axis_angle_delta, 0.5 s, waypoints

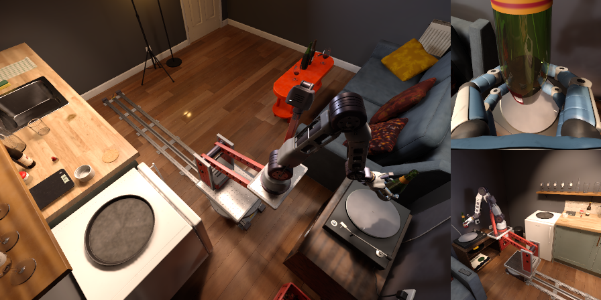R 777 278 354, 75 44 -49, 51 -86 0, 59, tips 19 -37 146, 18 37 146, -18 36 146, -18 -37 146. Base. Camera 499 -581 1342, -42 41 -81, 73 68 -4

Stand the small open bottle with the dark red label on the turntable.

position: 0.0 0.0 0.2; rotation: 0.50 -0.86 -0.12 0.1; gripper: 4.5; thumb: 0.0 2.8 -0.8; index: 0.0 -4.0 -1.4; middle: 0.1 -4.1 -1.5; ring: 0.1 4.0 -1.3
base: 1.6 0.0 0.0
